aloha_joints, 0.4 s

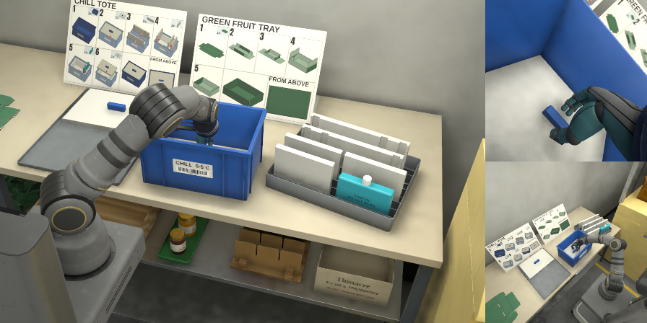R joints 58 44 46 100 -35 26 -3, 519 -132 915, -18 2 -98, 98 9 -18, 35, tips 13 15 105, 18 63 105, 4 63 105. Torso joints 594. Base. Camera -626 -535 1885, 75 19 -63, 26 -96 2
[1.018, 0.776, 0.805, 1.748, -0.611, 0.459, -0.059, 0.44, 0.013, 0.015, 0.105, 0.018, 0.063, 0.105, 0.004, 0.063, 0.105, 0.594, 0.000, 0.000, 0.000]

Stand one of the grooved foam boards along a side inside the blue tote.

[1.172, 0.602, 1.037, 1.655, -0.443, 0.749, -0.149, 0.43, 0.013, 0.016, 0.104, 0.018, 0.063, 0.105, 0.004, 0.063, 0.104, 0.593, 0.000, 0.000, 0.000]
